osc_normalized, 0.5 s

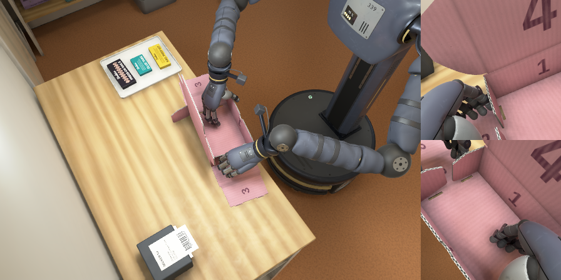R 543 -58 820, -42 14 -90, 90 22 -38, 87, tips 15 -4 124, 21 99 125, 4 99 125, -12 99 122, -28 99 105. L 620 105 819, -4 -29 -96, -99 13 0, 58, tips 14 -11 123, 21 -84 126, 4 -84 125, -12 -85 121, -28 -87 110. Base. Camera 938 506 1891, -24 -41 -88, -86 52 -1

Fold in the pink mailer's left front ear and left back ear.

[0.000, 0.000, 0.000, 0.000, 0.000, 0.000, -0.57, 0.000, 0.000, 0.000, 0.000, 0.000, 0.000, 0.000, 0.000, 0.000, 0.002, 0.006, -0.003, 0.000, 0.000, 0.000, -0.045, -0.224, -0.026, 0.000, 0.000, 0.000, -0.25, 0.004, 0.008, 0.006, 0.005, -0.004, -0.006, 0.000, 0.000, 0.000, 0.000, 0.000, 0.000, 0.000, 0.000, 0.000, 0.000, 0.000, 0.000]
